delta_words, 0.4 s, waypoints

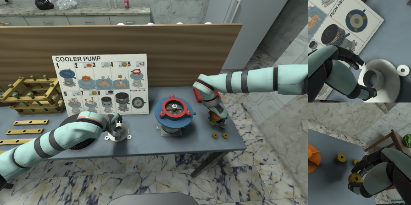R 281 493 310, 0 100 -1, 79 0 -62, 16, tips 12 25 104, 21 52 105, 5 54 105. L -165 504 285, 0 100 0, -13 0 -99, 51, tips 13 -8 105, 20 -71 105, 5 -71 105. Base. Head -2 41. Camera 551, 0 76 65, 100 -1 0

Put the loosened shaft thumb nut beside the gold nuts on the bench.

R right 8 down 39 cw 15 close 15t502512497i498494498m500494498 L right 0 close 1t500500500i500500500m500500500 B500500500
